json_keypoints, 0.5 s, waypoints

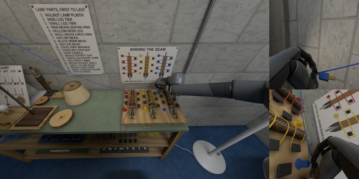R 716 -211 808, 38 -21 -90, 65 75 10, 0, tips 17 38 108, 24 51 109, 6 44 69, -13 41 61. L 478 648 1475, 64 68 -34, -68 31 -67, 0, tips 16 -39 108, 24 -49 109, 6 -44 69, -13 -41 61. Base. Head 0 40. Camera 135 0 1278, 77 0 -64, 0 -100 0
{"right": {"points": [670.7, -185.8, 916.7, 709.4, -218.4, 807.4, 722.4, -203.4, 809.3], "thumb": [17.2, 38.0, 107.9], "index": [24.2, 50.6, 109.3], "middle": [5.6, 44.0, 69.0], "ring": [-13.3, 41.1, 61.3]}, "left": {"points": [400.4, 566.2, 1516.2, 470.8, 651.3, 1468.2, 484.4, 645.2, 1481.5], "thumb": [16.5, -38.8, 107.7], "index": [24.1, -49.5, 108.8], "middle": [5.6, -43.8, 69.1], "ring": [-13.2, -40.6, 61.4]}, "base": [0.0, 0.0, 0.000], "head": [-0.001, 0.697]}

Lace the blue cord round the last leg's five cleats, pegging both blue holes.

{"right": {"points": [669.3, -181.6, 916.5, 708.0, -214.2, 807.2, 721.0, -199.1, 809.2], "thumb": [17.4, 39.8, 106.8], "index": [24.3, 48.5, 107.8], "middle": [5.6, 43.9, 69.2], "ring": [-13.2, 41.2, 61.5]}, "left": {"points": [400.2, 566.3, 1516.2, 470.8, 651.4, 1468.2, 484.4, 645.2, 1481.5], "thumb": [17.3, -40.8, 106.8], "index": [24.2, -47.0, 107.2], "middle": [5.6, -43.8, 69.3], "ring": [-13.2, -40.6, 62.0]}, "base": [-0.1, 0.0, 0.000]}
